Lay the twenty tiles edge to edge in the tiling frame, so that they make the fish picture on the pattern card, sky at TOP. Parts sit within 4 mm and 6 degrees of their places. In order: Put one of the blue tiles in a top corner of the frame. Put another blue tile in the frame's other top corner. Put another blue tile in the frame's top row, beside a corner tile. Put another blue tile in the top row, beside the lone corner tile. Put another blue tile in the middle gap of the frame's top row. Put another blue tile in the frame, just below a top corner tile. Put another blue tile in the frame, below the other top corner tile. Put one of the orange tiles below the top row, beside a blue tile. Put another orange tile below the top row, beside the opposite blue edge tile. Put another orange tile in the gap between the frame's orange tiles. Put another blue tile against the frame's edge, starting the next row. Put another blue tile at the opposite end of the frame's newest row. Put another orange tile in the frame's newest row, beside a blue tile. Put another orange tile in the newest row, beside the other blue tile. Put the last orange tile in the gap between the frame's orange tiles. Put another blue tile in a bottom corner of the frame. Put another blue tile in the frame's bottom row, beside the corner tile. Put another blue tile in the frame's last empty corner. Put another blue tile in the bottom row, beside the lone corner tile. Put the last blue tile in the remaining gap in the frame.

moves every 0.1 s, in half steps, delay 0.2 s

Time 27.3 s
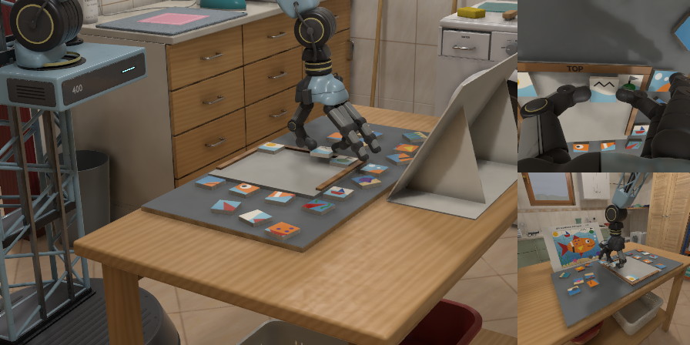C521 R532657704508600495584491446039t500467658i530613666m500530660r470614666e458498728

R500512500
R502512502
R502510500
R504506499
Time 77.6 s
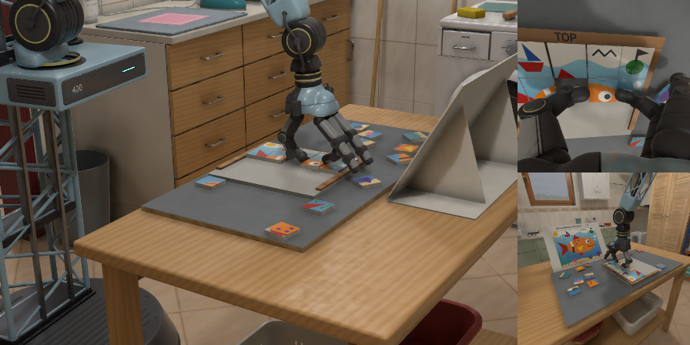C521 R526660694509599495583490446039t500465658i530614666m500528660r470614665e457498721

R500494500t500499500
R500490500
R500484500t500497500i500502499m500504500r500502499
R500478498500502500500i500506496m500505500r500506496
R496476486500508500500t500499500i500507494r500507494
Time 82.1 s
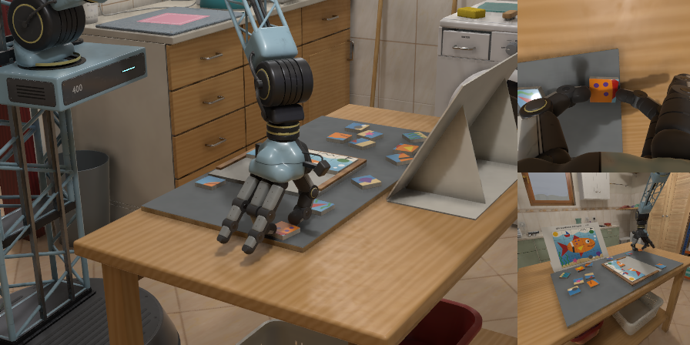C521 R506661609498600497431497428039t500467658i530615665m500530660r470618662e464522692

R501466510500488500500
R503464524500474502500
R504476548500450502500r500497502
R508490572500428500500
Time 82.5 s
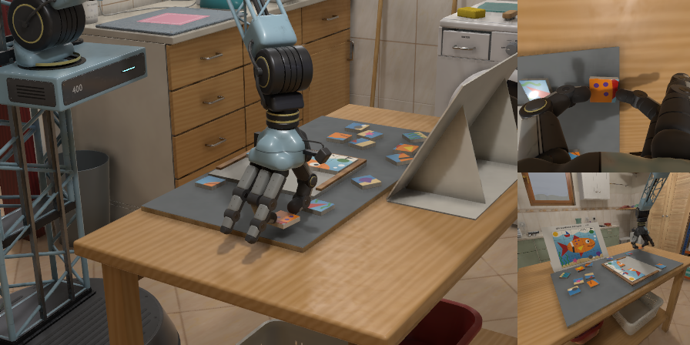C521 R507655613498600497442496419039t500467658i530617664m500530660r470616664e462517694

R508498592498408500500
R510498602498396500500
R510498606500390500500
R508498604500390500500
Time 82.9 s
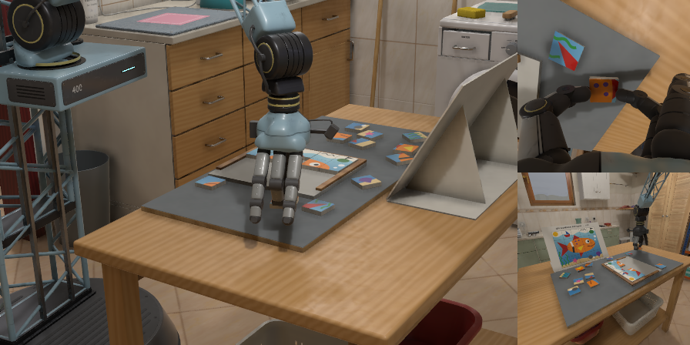C521 R508654630500600495499495400039t500467658i530617663m500530660r470614666e455506699

R508500604500390500500
R510500606500392500500
R510500606500392500500
R508500604502390500500
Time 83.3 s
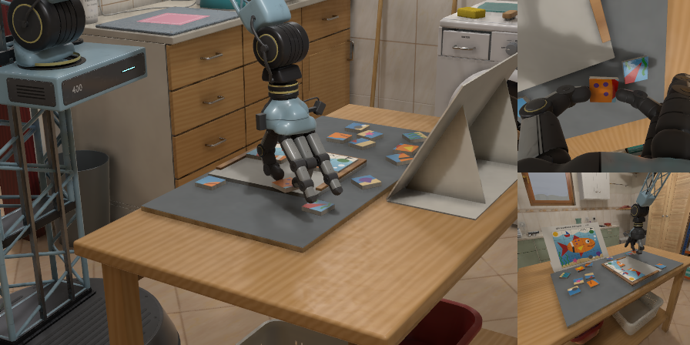C521 R511654655505600495580493440039t500467658i530617663m500530660r470613666e447498701

R508498604502390500500
R510500602502392500500
R510500604504392497500
R510500602504392499500
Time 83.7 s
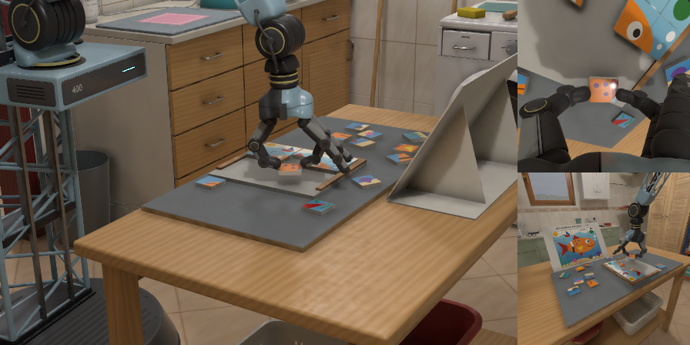C521 R513654678507600500598493519039t500467658i530617663m500530660r470613666e442494700

R508500592504402499500
R511502579504418499500
R506506556504442499500
R503512534502464500500
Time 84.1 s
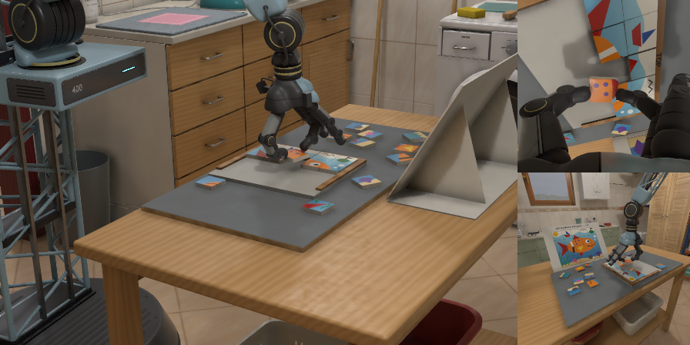C521 R515654696506600505568492573039t500467658i530617663m500530660r470613666e440494696

R500512516502484500500
R501510504
hold
hold
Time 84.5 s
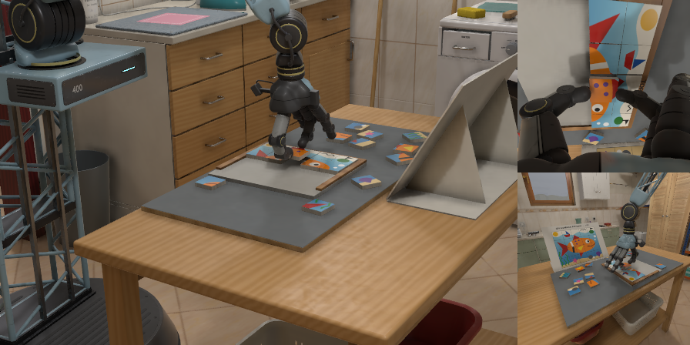C521 R515657700505600507554491584039t500467658i530617663m500530660r470613666e441496694

hold
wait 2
R500508500500500498500
R498514500498500498500
R500514500
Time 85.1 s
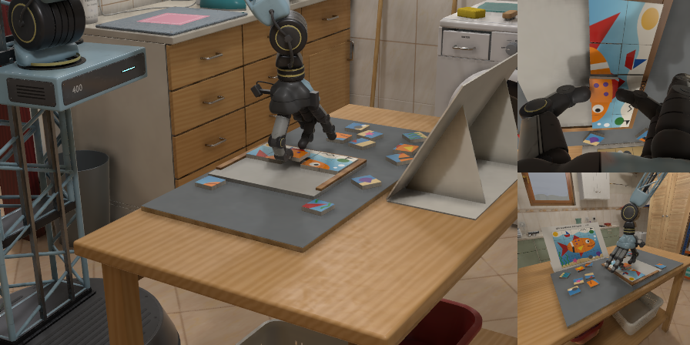C521 R515657700505600507555491583039t500467658i530617663m500530660r470613666e442497694

R500512500
R500508502
R501504504
R503500504
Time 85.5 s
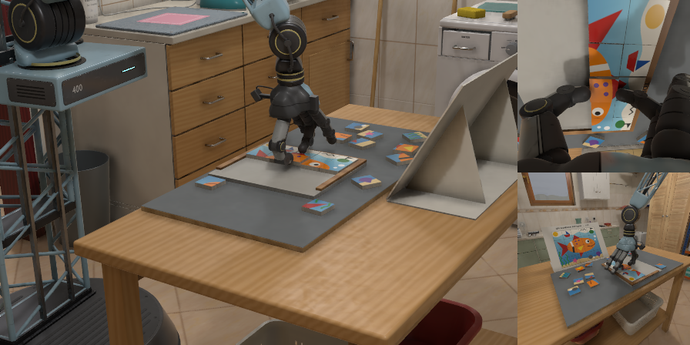C521 R515660700506600507555491583039t500467658i530617663m500530660r470613666e443498694

hold
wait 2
Rt500501500i500501500m500499500
R500498500t500501500i500501500m500501500
R500494500t500499500
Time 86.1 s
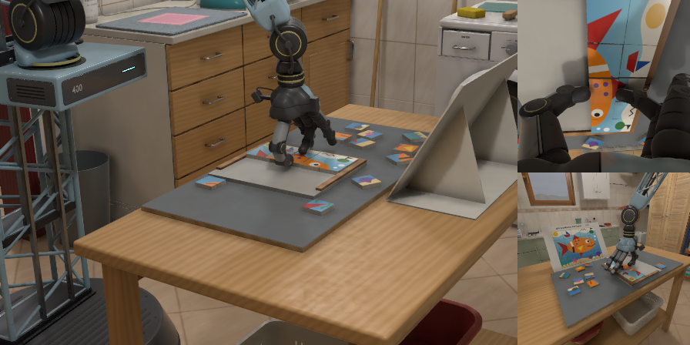C521 R516660700506600506555492583039t500467658i530617663m500529660r470613666e444498695

R500490500
R500482500t500498500i500499501m500502500
R498478498500498500500t500497500i500502498m500504500r500505496
R487478494500490500500i500505496r500508494
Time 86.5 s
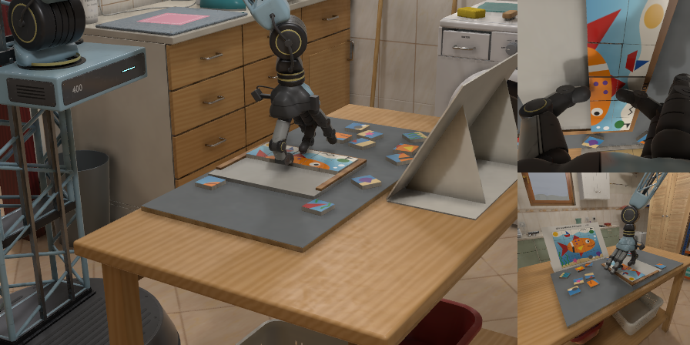C521 R516658701506600507555491583041t500466658i530618663m500530660r470613666e442497695

R474484485500476500500r500509493
R450490473500454500500
R428496459498434502500i500505496r500504497
R413500451498422502500
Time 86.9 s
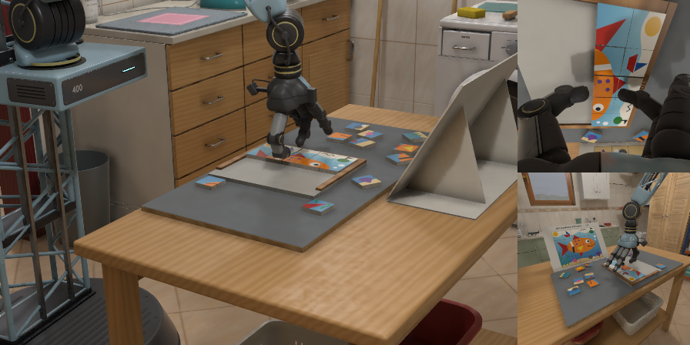C521 R512654699505600507543492590047t500464658i530620661m500534660r470621660e436494691

R408500448498416500500i500503497
R404500446498412500500
R402500445498410500500
R406504448498414500500
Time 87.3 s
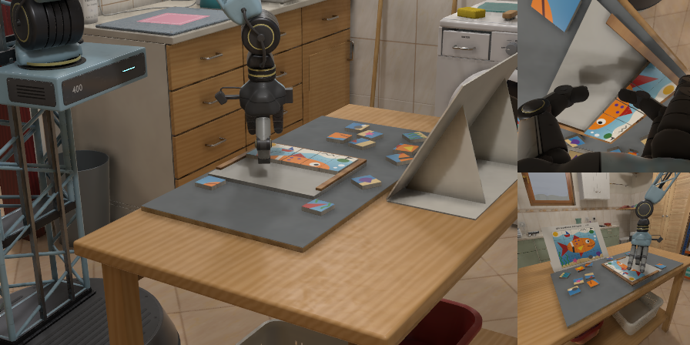C521 R493654688501600506485494599047t500464658i530624658m500534660r470624657e421493679

R413514451498420500500
R428522461498434500500
R452526474498456500500
R474522487498478500500
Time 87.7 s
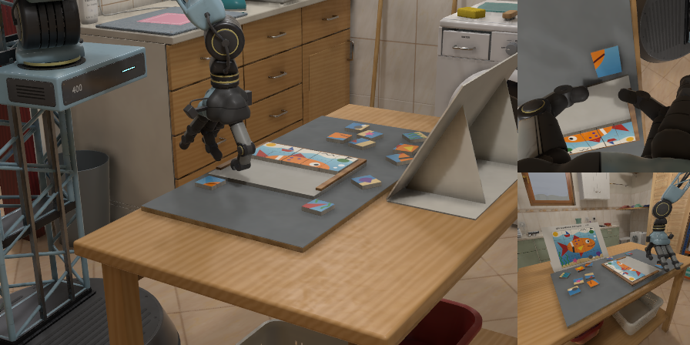C521 R471657676498600503426496567047t500464658i530625657m500534660r470624657e407493669

R492516497
hold
R500502500500500500500
hold
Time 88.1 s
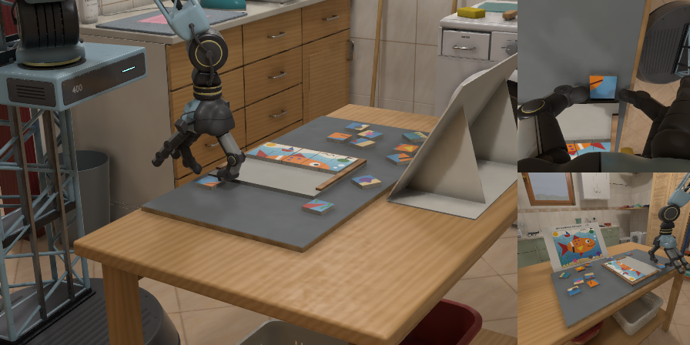C521 R468660674498600502419497559047t500464658i530625657m500534660r470624657e407495668

hold
hold
R500510500
R500518500
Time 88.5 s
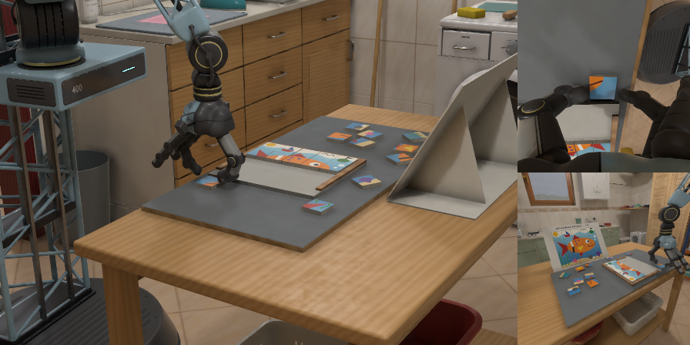C521 R468661674498600502419497559047t500464658i530625657m500534660r470624657e407495667

R500514500
hold
hold
hold
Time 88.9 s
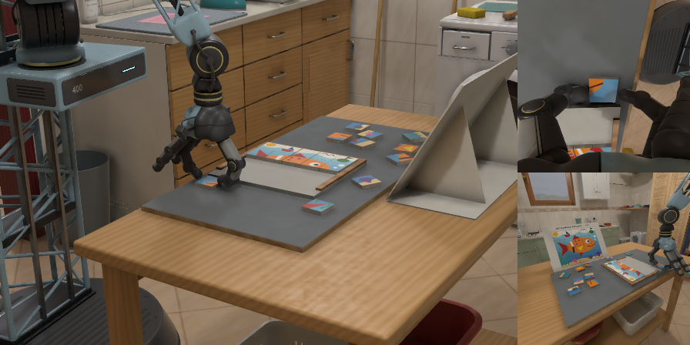C521 R468663674498600502419497559047t500464658i530625657m500534660r470624657e409496667

Rt500501500m500498500
R500500500t500504500m500495500
hold
Rm500495500
hold
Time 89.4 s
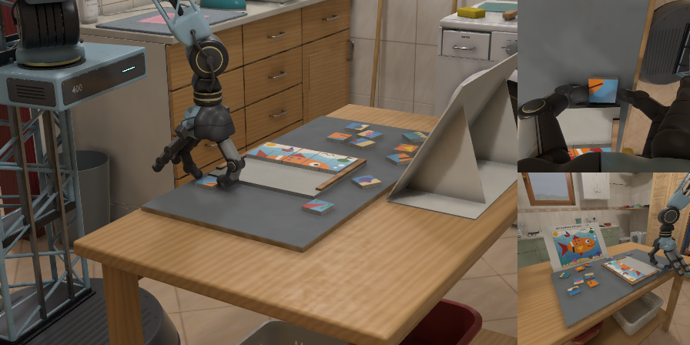C521 R468663674498600502419497559040t500466658i530625657m500530660r470624657e409496667

Rt500502499i500498502m500498499r500499501
Ri500494505r500497503
R500494500t500503499i500493506m500498499r500496504
R500488500i500494505r500496503
R500480500i500494504m500497499r500497503
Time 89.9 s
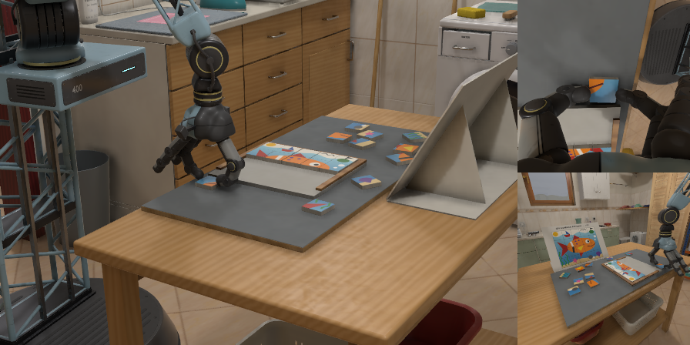C521 R468663674498600502419497559039t500467658i530620661m500530660r470622659e408496667

R502474500
R508466499500510500500
R516466500500524500500
R533478502500546502500
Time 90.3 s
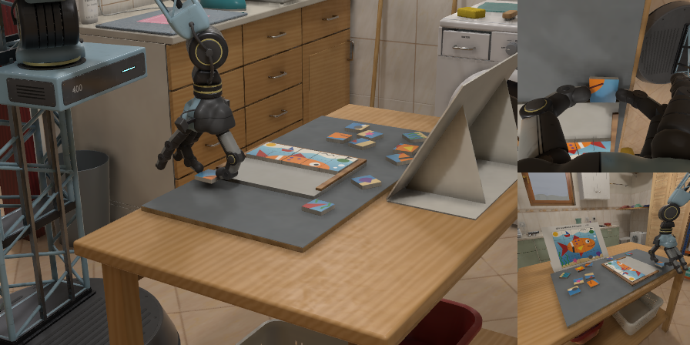C521 R469656674498600502422497563039t500467658i530614665m500530660r470618662e405493669

R547490502500568502500i500500501r500499501
R561498504500586500500
R567500503500596500500
R569500503500600500500
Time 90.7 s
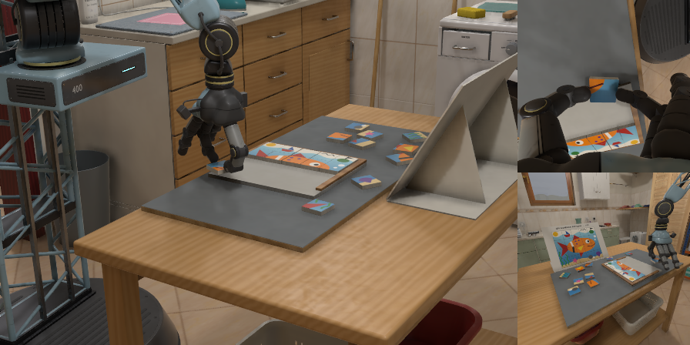C521 R478654675498600503458496591039t500467658i530615665m500530660r470618663e412491674

R569500503500602500500i500501499
R569498503498602500500
R569498505498602500500
R569500505500600500500i500499500r500501499
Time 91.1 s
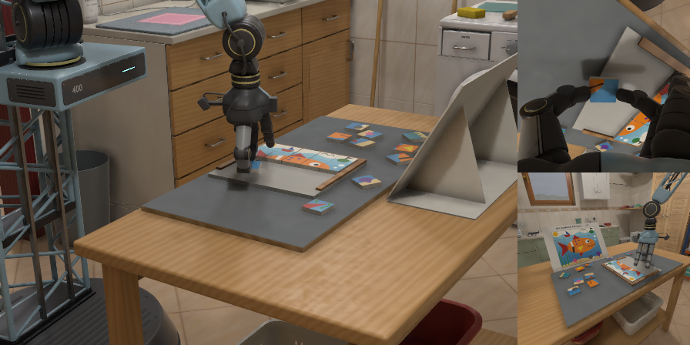C521 R495654675501600504542496591039t500467658i530615665m500530660r470618663e425492682

R567500503500598498500
R567500501498596498500
R567498503498596500500
R567498505498596500500
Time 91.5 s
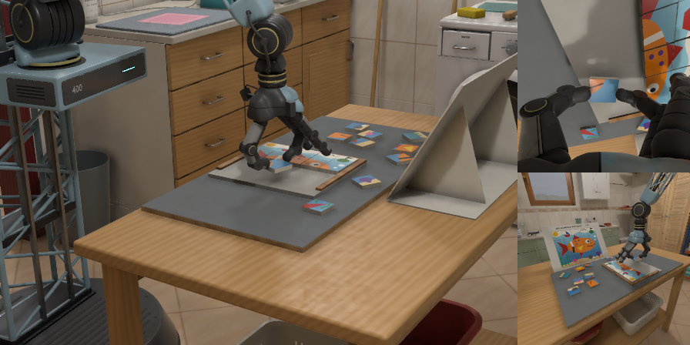C521 R508654676504600502588496546039t500467658i530614665m500530660r470616664e437494693

R567500503498596498500
R561500504498590498500
R555498503498582500500
R543504502498562500500
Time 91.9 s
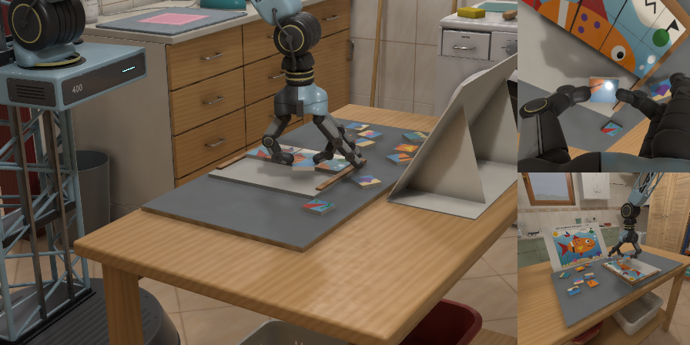C521 R522654677504600499597496477039t500467658i530614665m500530660r470616665e450498705

R529514502500538498500
R514514500500520498500
R502510498
hold
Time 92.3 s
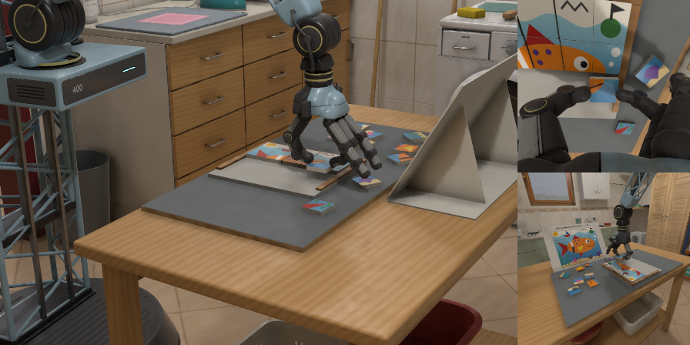C521 R529656677503600498583496445039t500467658i530614665m500530660r470616665e456502711

hold
hold
hold
hold
R498500502
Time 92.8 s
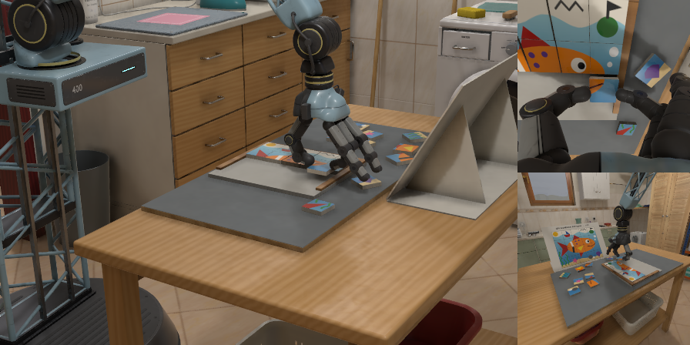C521 R529657677504600498584496445039t500467658i530614665m500530660r470616665e457502711

R498502502498500500500
R498508500
R500512500
R502512500
R504510501
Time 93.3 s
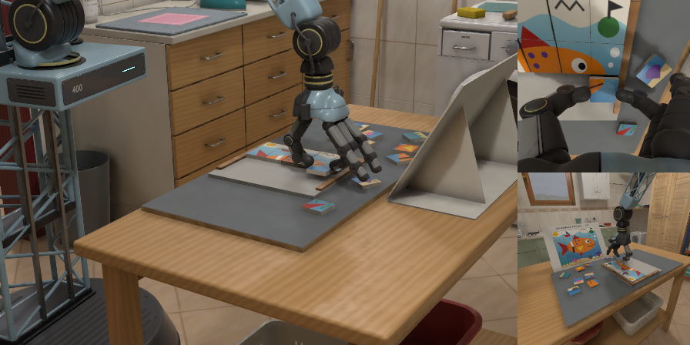C521 R529659677503600497584495445039t500467658i530614665m500530660r470616665e457503711

R504506501
R504504501
hold
hold
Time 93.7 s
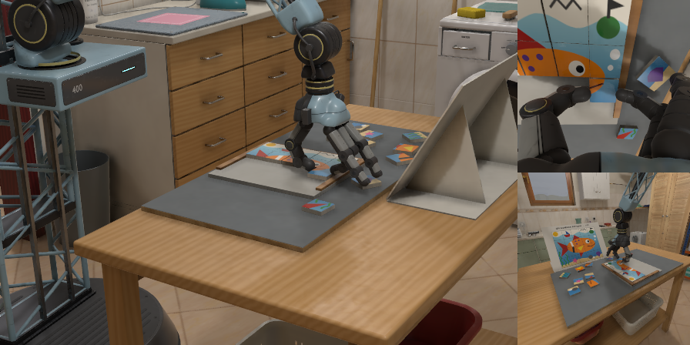C521 R530660677504600497584495445039t500467658i530614665m500530660r470616665e459504711

hold
Rt500501500m500498499r500501499
Rt500499500m500499500r500501500
Rm500501500r500501500
R500498500
R500498500t500498500m500502500
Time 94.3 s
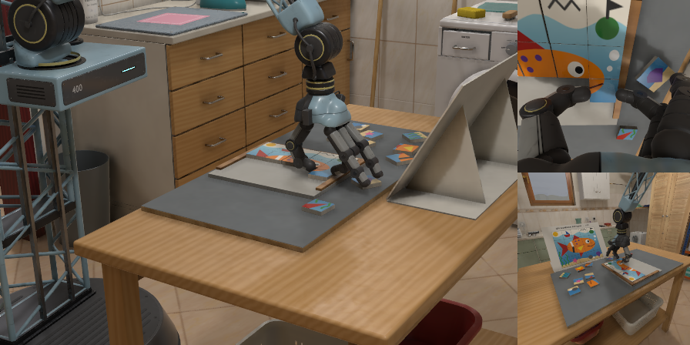C521 R530660677504600497584495446040t500467658i530614665m500530660r470615665e459504711

Rt500497500i500505496m500504500r500504497
Ri500508494r500507494
Ri500508494r500506495
R500500500i500506496r500505496
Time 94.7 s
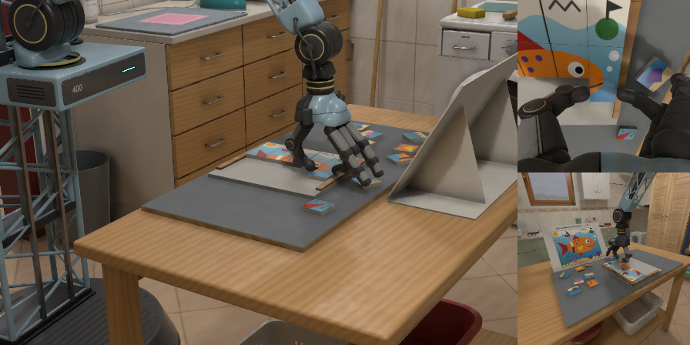C521 R530660677504600497584495446045t500465658i530617662m500533660r470618663e459504711

Ri500504497r500505496
R500498500
R500494500
R500486500r500502498
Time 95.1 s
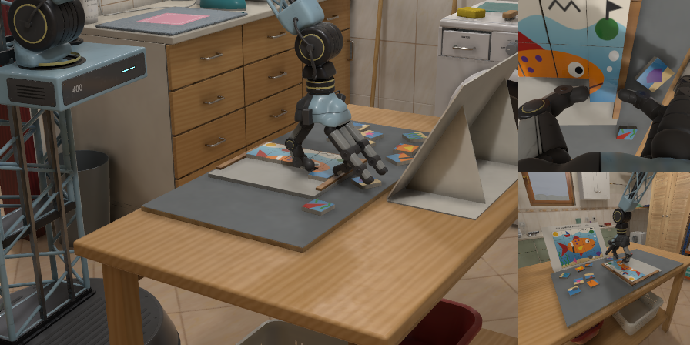C521 R530660677504600497584495446047t500464658i530624658m500534660r470623659e459504711

R500478500
R499476494500506500500r500503497
R498478484500516500500
R496486468500538500500
